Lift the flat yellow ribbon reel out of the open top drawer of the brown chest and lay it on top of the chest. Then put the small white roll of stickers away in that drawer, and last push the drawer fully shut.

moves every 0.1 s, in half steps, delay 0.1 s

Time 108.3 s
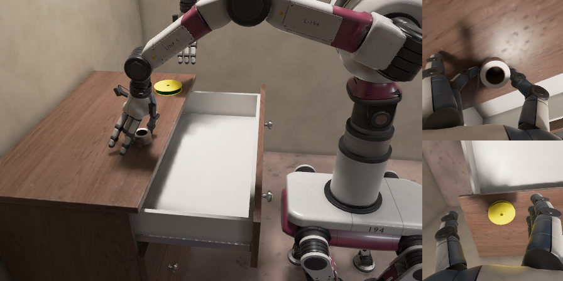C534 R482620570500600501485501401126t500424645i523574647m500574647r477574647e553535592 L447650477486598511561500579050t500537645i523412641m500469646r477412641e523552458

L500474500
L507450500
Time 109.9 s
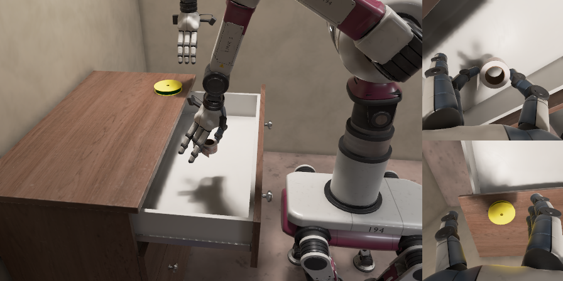C534 R482620570500600501485501401126t500424645i523574647m500574647r477574647e553535592 L498667480489598513574500567050t500536645i523415643m500469646r477415643e530536459

L504598500
L502582499
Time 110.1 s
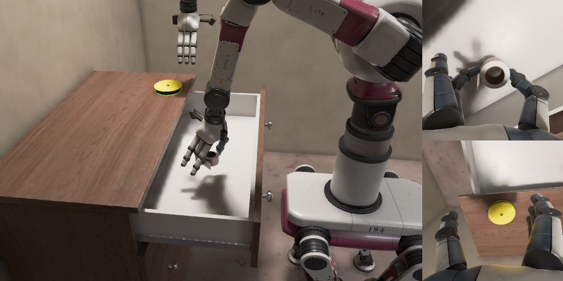C534 R482620570500600501485501401126t500424645i523574647m500574647r477574647e553535592 L498678480489599513575500566050t500536645i523415643m500469646r477415643e526545460

L500562500
L500546500
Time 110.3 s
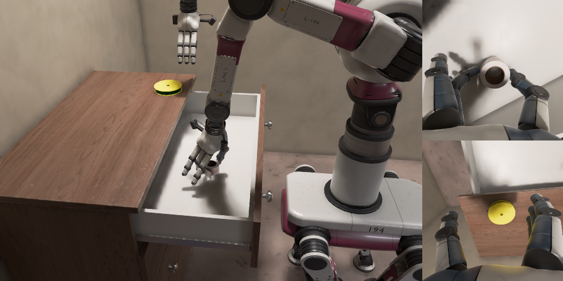C534 R482620570500600501485501401126t500424645i523574647m500574647r477574647e553535593 L498685480489599513575500567050t500536645i523415643m500469646r477415643e524551460

L500530500
L500518500
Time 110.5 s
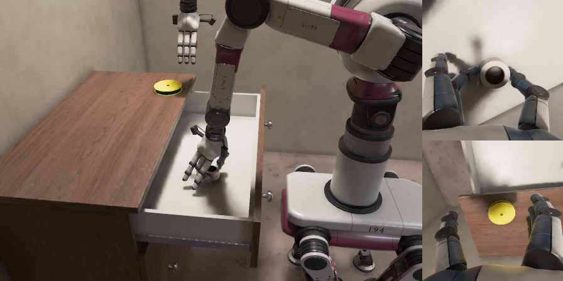C534 R482620570500600501485501401126t500424645i523574647m500574647r477574647e553535593 L498688480489599513575500567050t500536645i523415643m500469646r477415643e523554460

L500508500
hold
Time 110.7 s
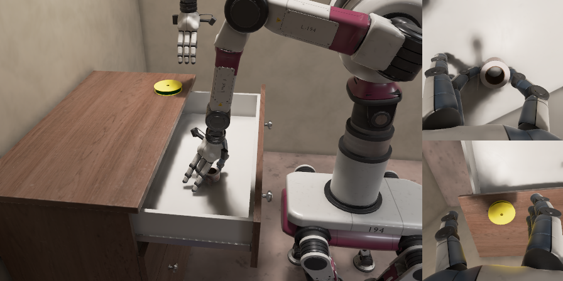C534 R482620570500600501485501401126t500424645i523574647m500574647r477574647e553535592 L498689480489598513575500567050t500536645i523415643m500469646r477415643e523555460

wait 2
Lt500493499m500511498
Lt500499500m500501500
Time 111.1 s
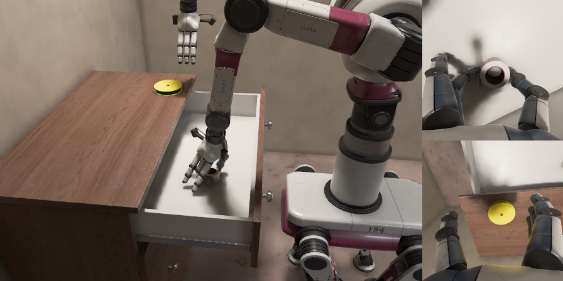C534 R482620570500600501485501401126t500424645i523574647m500574647r477574647e553535592 L498689480489598513575500567050t500536645i523415643m500468647r477415643e523555460

Lt500502500m500499500
Lt500503500m500498500
